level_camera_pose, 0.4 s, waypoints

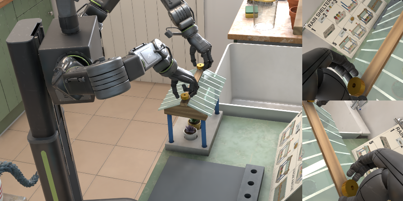R 42 806 1300, -1 100 -1, 97 1 23, 33, tips 12 17 104, 20 62 105, 6 62 105, -8 34 54, -18 33 49. L 113 807 1496, -1 100 0, -75 -1 66, 34, tips 13 -16 104, 20 -62 105, 5 -62 105, -8 -34 54, -18 -33 49. Base. Camera 1043, -5 53 84, 100 8 0
R511701575499600499597501523033t500500500i500500500m500500500r500500500l500500500 L528702624499600500425499566034t500500500i500500500m500500500r500500500l500500500 B500500500

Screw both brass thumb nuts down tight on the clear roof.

R511701574500600499546500589033r500500501 L528701624500600500401500488034r500500501l500500502
